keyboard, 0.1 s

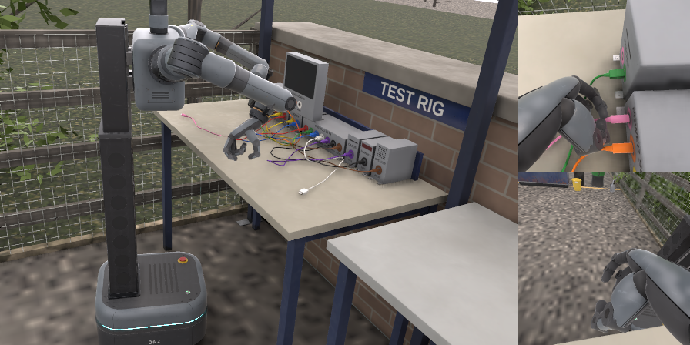R -9 577 1363, 15 88 -45, -99 15 -4, 18, tips 17 23 108, 26 71 109, 6 44 75, -13 40 67. L 79 693 2262, 57 82 3, 67 -44 -59, 0, tips 16 -39 106, 24 -51 108, 6 -44 66, -13 -41 58. Base. Camera 1568, 3 41 91, 100 -7 0

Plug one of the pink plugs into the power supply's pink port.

L> d2 thumb 1 -1 0 index 0 2 -1
